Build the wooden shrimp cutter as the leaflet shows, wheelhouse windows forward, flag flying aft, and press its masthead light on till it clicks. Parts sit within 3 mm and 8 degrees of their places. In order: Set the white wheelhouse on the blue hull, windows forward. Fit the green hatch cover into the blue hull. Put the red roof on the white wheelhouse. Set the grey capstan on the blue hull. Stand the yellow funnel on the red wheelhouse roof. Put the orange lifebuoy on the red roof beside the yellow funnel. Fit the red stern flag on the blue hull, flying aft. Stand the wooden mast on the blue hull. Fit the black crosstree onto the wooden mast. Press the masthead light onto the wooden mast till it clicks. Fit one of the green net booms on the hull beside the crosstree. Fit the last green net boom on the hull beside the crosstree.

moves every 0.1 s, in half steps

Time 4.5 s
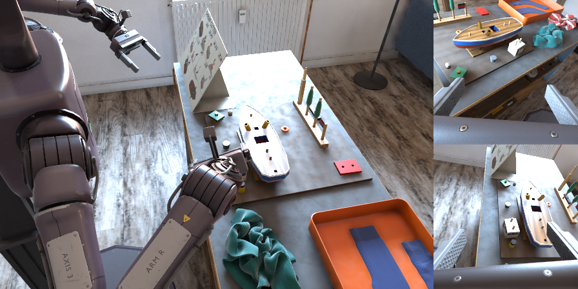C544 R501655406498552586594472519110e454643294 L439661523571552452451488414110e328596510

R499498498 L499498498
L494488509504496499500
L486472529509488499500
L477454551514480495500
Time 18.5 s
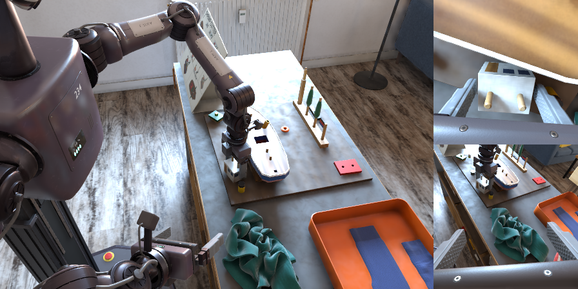C544 R488655350541552575591472469110e391643277 L513723457500600500549500413071e472613503

L498498501500500500460
L498498501500500500490
L498498501500500500490
L498498501500500500490
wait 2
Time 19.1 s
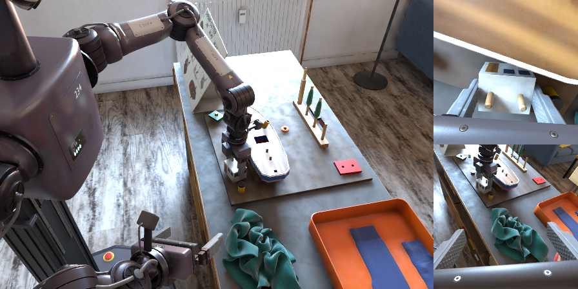C544 R488655350541552575591472469110e391643277 L513723457500600500549500413065e472613503

L499476498500498500500
L498456494500494500500
L500450486500484500500
L501454477500474500500
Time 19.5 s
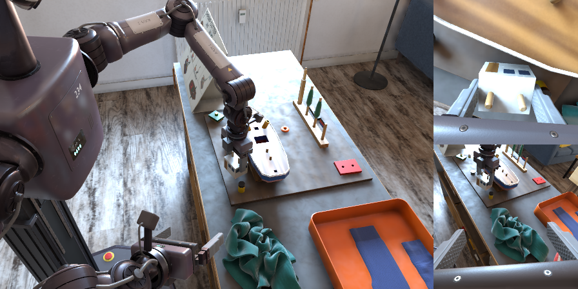C544 R488655350541552575591472469110e391643277 L514714455500600500557500418065e471610504

L501458470500466500500
L503460466500464500500
L504462468500464500500
L503462469500462500500
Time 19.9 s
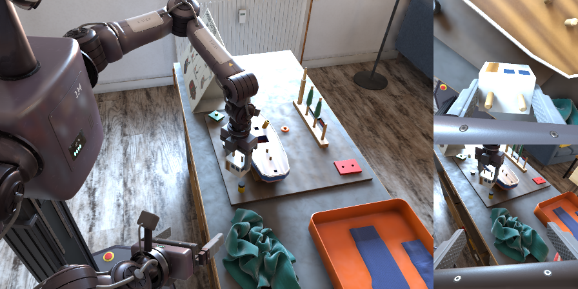C544 R488655350541552575591472469110e391643277 L515706447500600500577500436065e473609502

L501462467500462500500
L501462467500464500500e516476474
L504462471500464500500e515464472
L505462472500464500500e514464471
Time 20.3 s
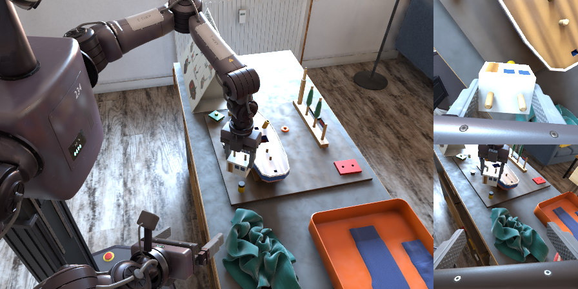C544 R488655350541552575591472469110e391643277 L516698440500600500592500460065e475604497

L507464475500464500500e512470472
L511466478500462500500e512478475
L516468481500462500500e510476473
L521470485500464500500e509476474
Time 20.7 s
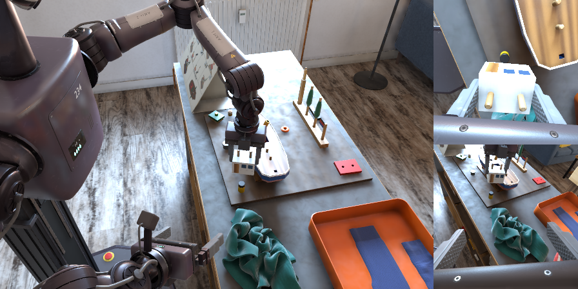C544 R488655350541552575591472469110e391643277 L519691435500600500599500488065e478598492

L522470489500464500500e508484477
L526472492499464498500e507482478
L527472493499464498500e508478473
L528472495500462500500e508484473
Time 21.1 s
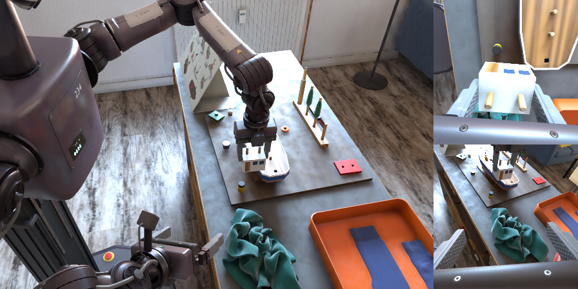C544 R488655350541552575591472469110e391643277 L525685433500600500599500516065e479593487

L528474495500462500500e508488473
L528476495500464500500e507484471
L528476498499464498500e506486474
L524478500500464500500e507494478
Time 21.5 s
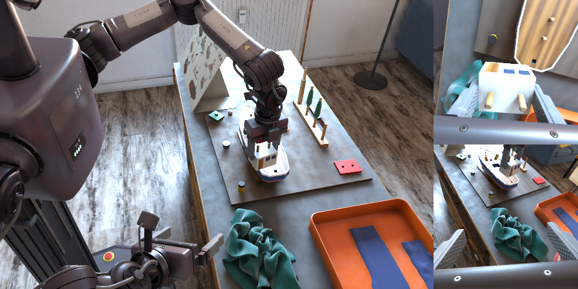C544 R488655349541552575591472469110e391643277 L532680432500600500590500543065e480590482

L518482502500464500500e508500480
L517488503500464500500e505496482
L512494506500464500500e503494483
L510496510499464498500e503498490
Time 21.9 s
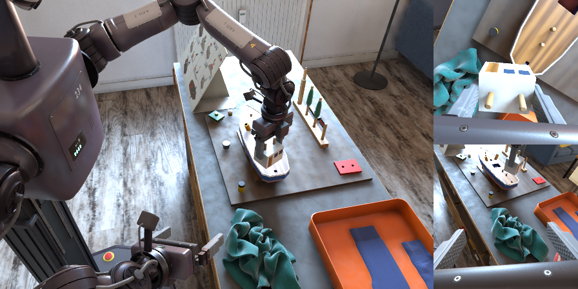C544 R488655349541552575591472469110e391643277 L536678432500600500577500564065e481589479

L506502515500462497500
L506506523500462500500
L505510528500464500500
L503512529500464500500
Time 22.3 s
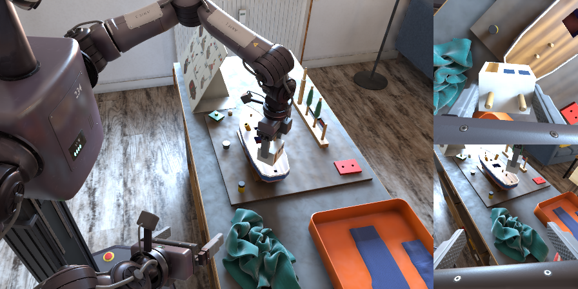C544 R488655349541552575591472469110e391643277 L538680437500600500553500585065e481591481

L503514532500464500500
L503514535500464500500
L501514536500462500500
L504514537499462498500
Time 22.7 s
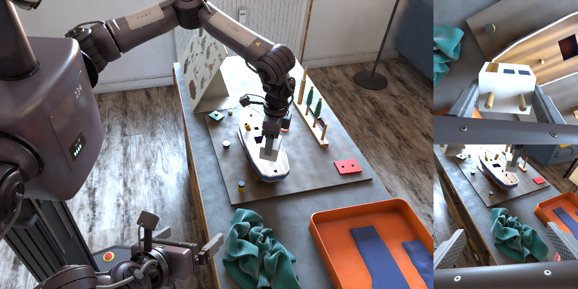C544 R488655350541552575591472469110e391643277 L539684445500600501527500596065e480594485

L504514537499464498500
L503516535500464500500e499510508
L503516535500464500500
L503514535500464500500
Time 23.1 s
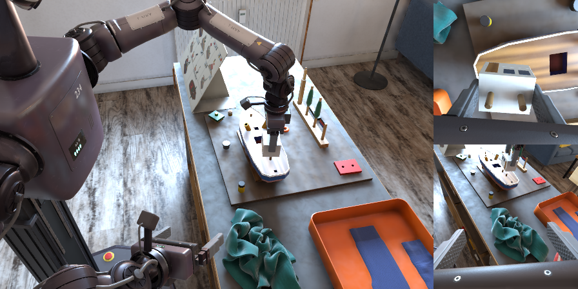C544 R488655350541552575591472469110e391643277 L540688452500600500499500600065e479597489

L502514530500468500500
L501516526500474500500
L499518520500482500500
L499520513500486500500
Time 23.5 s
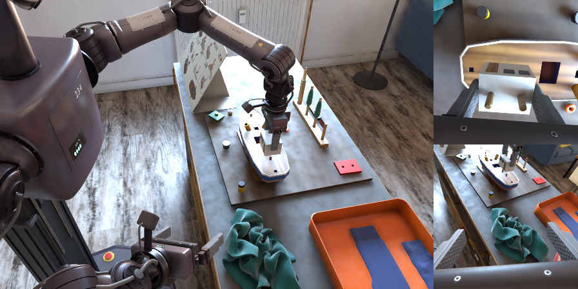C544 R488655350541552575591472469110e391643277 L541692457500600500481500598065e478600491

L499522508
L498520504
L498512501
hold
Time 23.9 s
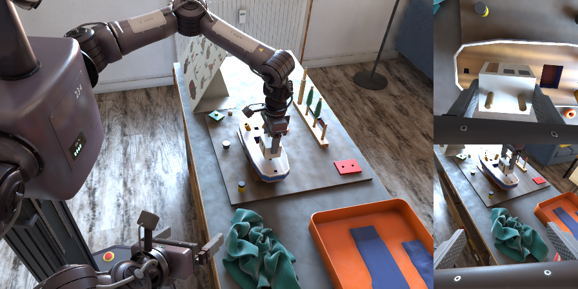C544 R488655350541552575591472469110e391643277 L541696458500600500479500598065e479603491

L497498500
hold
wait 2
L497498502499498498500
L498498504
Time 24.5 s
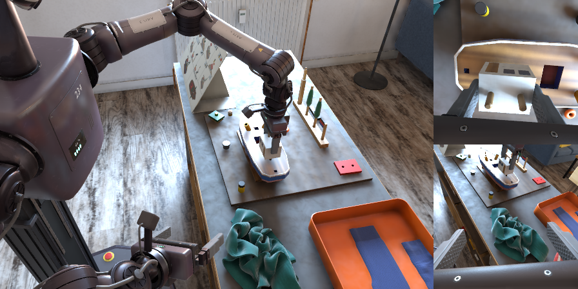C544 R488655350541552575591472469110e391643277 L541696458500600500478500598065e479603491

L498500504
L497502502
L497506500
L497508500
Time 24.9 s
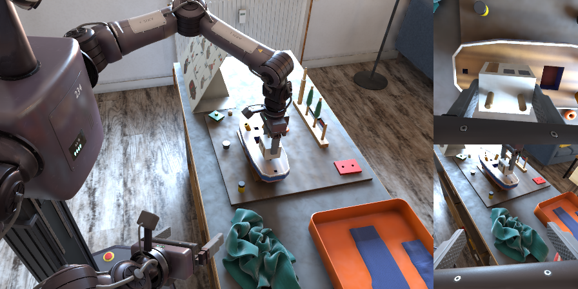C544 R488655350541552575591472469110e391643277 L541697458500600500478500598065e479603492

L498512501
L497516502
L497516502
L498510501
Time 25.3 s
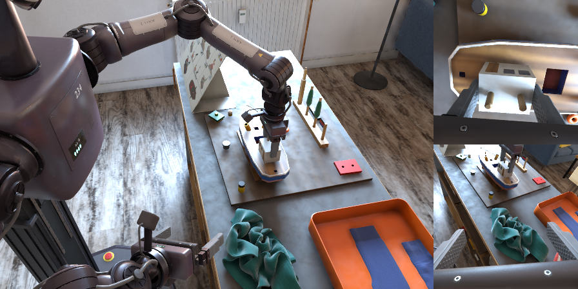C544 R488655350541552575591472469110e391643277 L541701458500600500478500598065e479605491

hold
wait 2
L498498501500500500511
hold
hold
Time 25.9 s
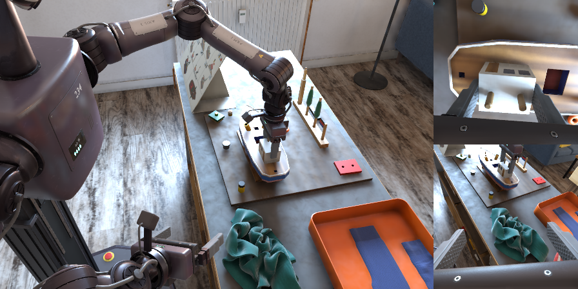C544 R488655350541552575591472469110e391643277 L541701458500600500478500598074e479606491

hold
hold
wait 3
L496480501
L496460501e499474496
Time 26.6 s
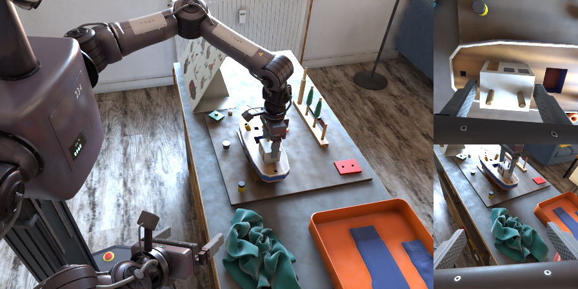C544 R488655350541552575591472469110e391643277 L541700458500600500478500598076e479605491

L497438502e498466497
L497428502500502500460
L489442512500510500460
L480466524500522500460
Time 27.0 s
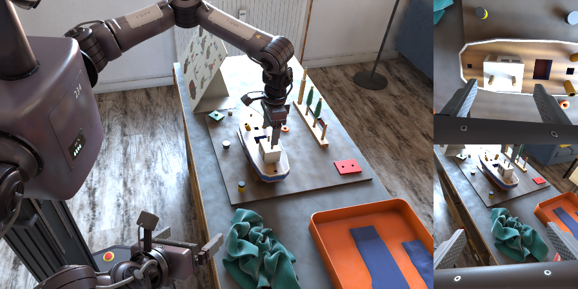C544 R488655349541552575591472469110e391643277 L539686460500600500484500599076e477598493

L474490533501530502500
L472506537501534502500
L472512540500536500470
L470514541500536500500
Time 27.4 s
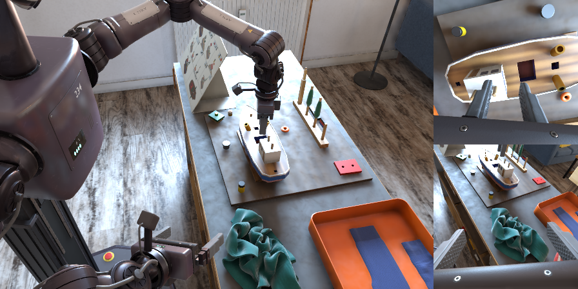C544 R488655350541552575591472469110e391643277 L534687468500600500510500600036e472597500

L469514539500536500500
L470514538500538500500
L470514538500536500500e477496523
L470514538500536500500
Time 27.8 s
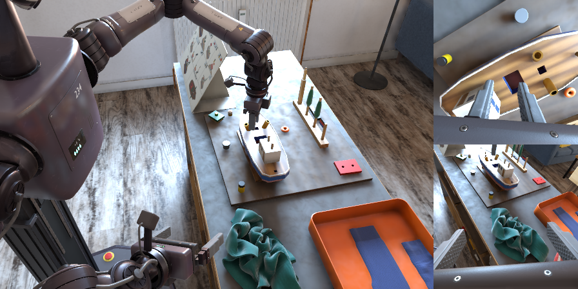C544 R488655350541552575591472469110e391643277 L527691476500600500537500593033e466597507

L470512538500536500500
L470512538500536500500
L470514538500536500500
L470514538500536500500
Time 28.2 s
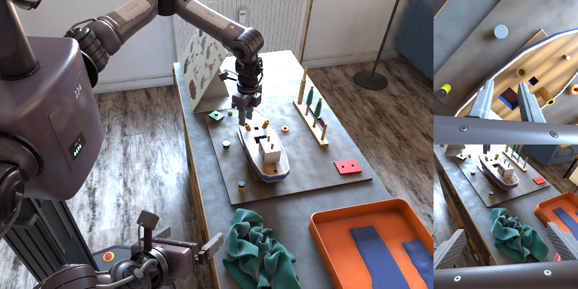C544 R488655350541552575591472469110e391643277 L521694484500600500561500579033e460598513

L470514538502536499500
L469514536500538500500
L469516539500536500500e472518522
L470516541500536500500
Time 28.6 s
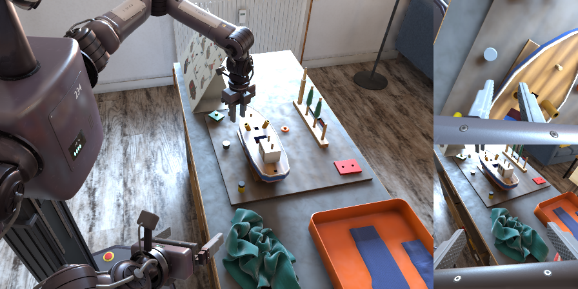C544 R488655350541552575591472469110e391643277 L515698493500600500581500559033e452601519

L470518541503536500500
L471520542503536500500e475524517
L469520543510534503500
L471522545516532506500
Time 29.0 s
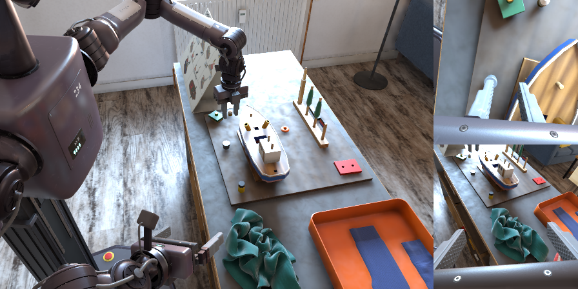C544 R488654350541552575591472469110e391643277 L509702502499600505594499535033e446605523

L475518542522530507500
L476516539525526507500
L478514538526524506500
L478514538528524505500e509510496
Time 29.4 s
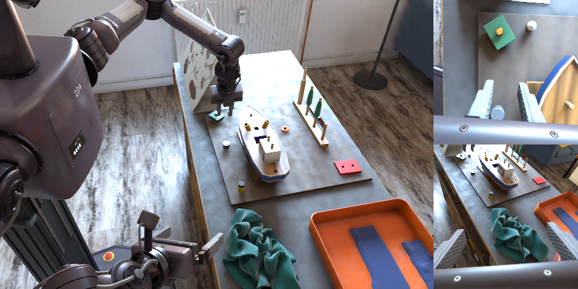C544 R488655350541552575591472469110e391643277 L504706511497597524599500515033e447606523

L479514537527524503500
L479514537528524502500
L479512537527524500500
L482512537526524499500
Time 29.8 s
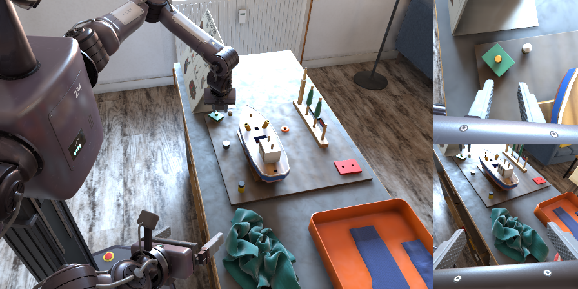C544 R488655350541552575591472469110e391643277 L500709519502590544600500497033e447608523

L482512537528522498500e498516504
L483512534528522498500e493522505
L485514530524520496500e487522506
L488514525519518496500e487520506
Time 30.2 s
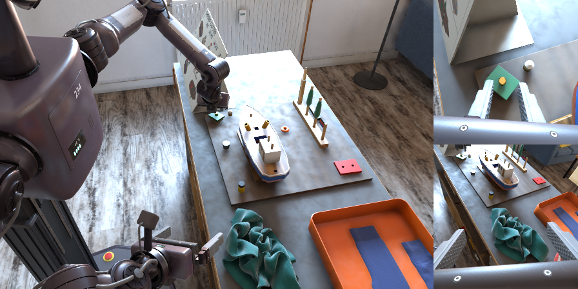C544 R488655350541552575591472469110e392643277 L497713527512580559598500481033e445612524

L492516520513512498500e494516499
L496518515508506497500e498512501
L499510508
L498502504502502499500
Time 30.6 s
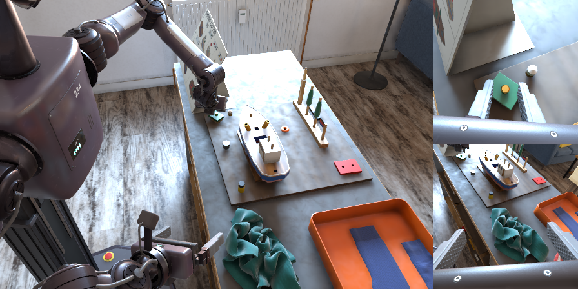C544 R488655350541552575591472469110e391643277 L497716530515577562597500476033e443614525

hold
hold
L499498498
hold
L500498497
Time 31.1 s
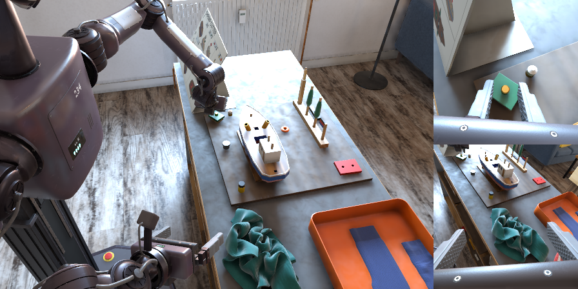C544 R488655350541552575591472469110e391643277 L496716530516576563597500476033e443614525

L499498496
hold
hold
hold
L499512506
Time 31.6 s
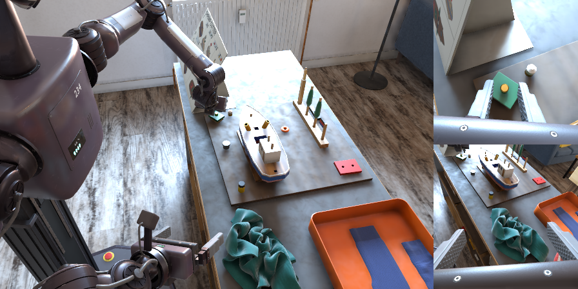C544 R488655350541552575591472469110e391643277 L497716529516576563597500476033e443614525

L500524510e505512497
L500526510e503514500
L500520507500500500468
L499516506
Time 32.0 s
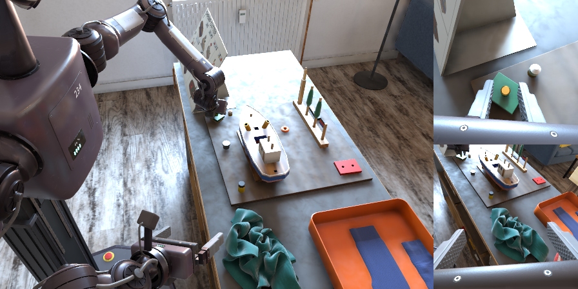C544 R488654350541552575591472469110e391643277 L497721531515576563597500476033e444617524

L500512503
L498506501
L498500501
hold
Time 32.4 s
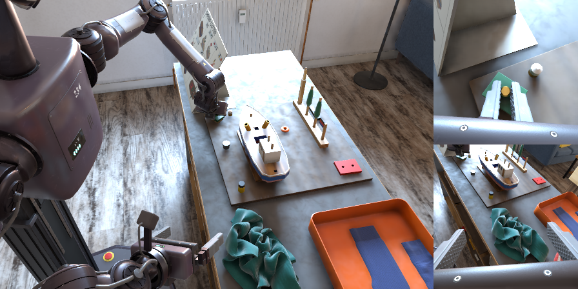C544 R488655350541552575591472469110e391643277 L497723532516576563597500476013e445617524

hold
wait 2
L499478498500502500500
L503458493500508500500
L508452484500518500500
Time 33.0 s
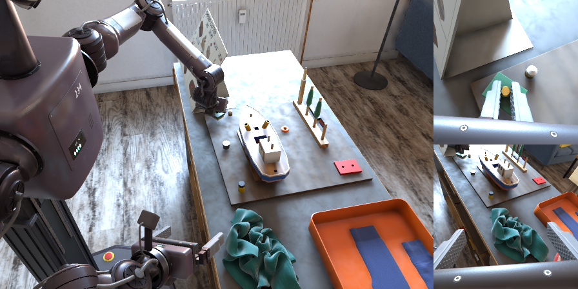C544 R488655350541552575591472469110e391643277 L498717531518576562596500471013e442616525

L517458476500526500500
L521464471500532500500
L523468467500536500500
L524470464499538498500
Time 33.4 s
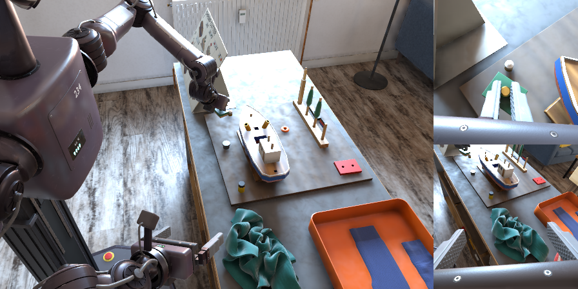C544 R488655350541552575591472469110e391643277 L503710524533577555586500449013e433614528

L522470465499538498500
L522468465500538500500
L522468465502538499500
L521470463500538500500
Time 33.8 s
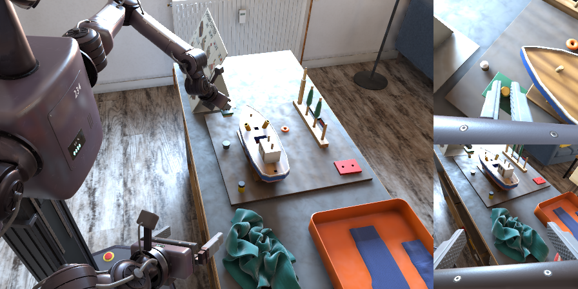C544 R488655350541552575591472469110e392643277 L507704517546576545570500429013e423614531

L521470463500538500500
L521468463500538500500
L521468463500538500500
L519470465499538498500
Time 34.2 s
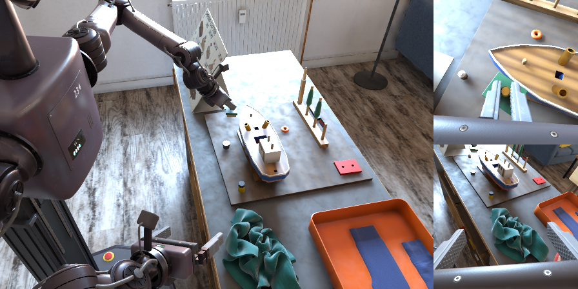C544 R488655350541552575591472469110e392643277 L513696508558577528544500410013e415614531

L518470463499538498500
L518468463500538500500
L520468462500538500500
L520470462500538500500e496504501
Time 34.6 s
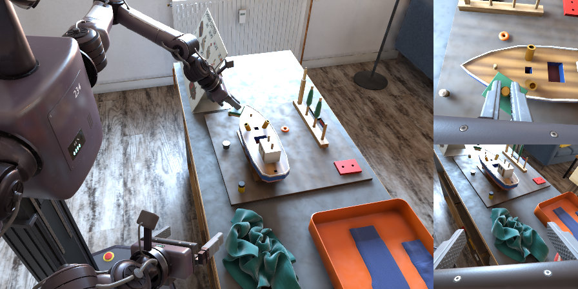C544 R488655350541552575591472469110e392643277 L518690500563577511516500401013e411614531

L520472462500536500500e501508502
L521474463500536500500
L521478463500538500500
L525482463499538498500
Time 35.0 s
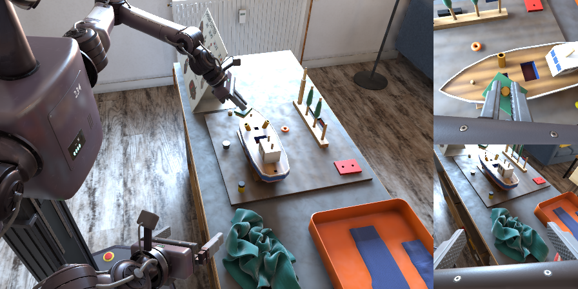C544 R488655350541552575591472469110e392643277 L523685492564577492488500401013e412615531

L528488463499538498500
L532494465500536500500
L531500468500536500500
L530510469500538500500
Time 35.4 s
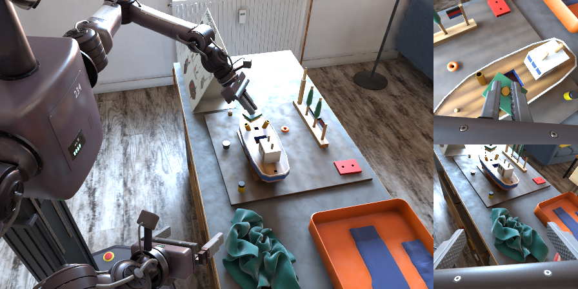C544 R488655350541552575591472469110e392643277 L530685485559576474460500408013e420614531

L528518473500538500500
L523524474500536500500
L517530476499536498500
L515530480499532498500
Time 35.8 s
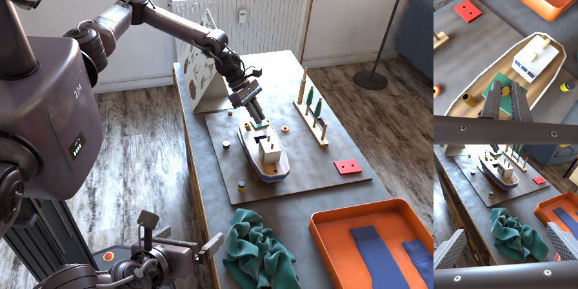C544 R488655350541552575591472469110e392643277 L535691479550576459436500423013e431613529

L510530483502526499500
L506526488502518499500
L504526492500512500500
L501526494500506500500
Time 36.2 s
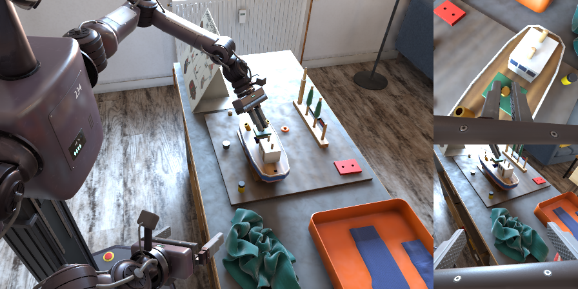C544 R488655350541552575591472469110e392643277 L537697477545576453427500431013e438614527

L498524497500502500500
L497514500
hold
hold
hold
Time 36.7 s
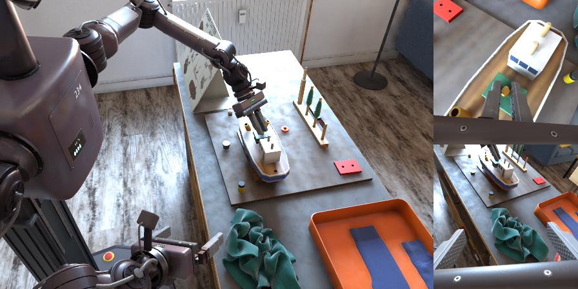C544 R488655350541552575591472469110e391643277 L537700477544576453427500432013e439614526

hold
L498500501
L498502501499500498500
L497506500
L497508500
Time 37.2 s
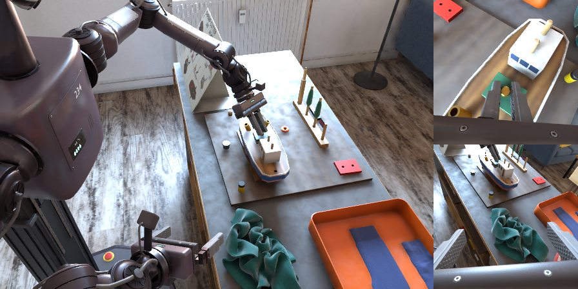C544 R488655350541552575591472469110e392643277 L537701477544576452427500432013e439615526

L499508498
L497510500
L497510500
L500508500e512498496
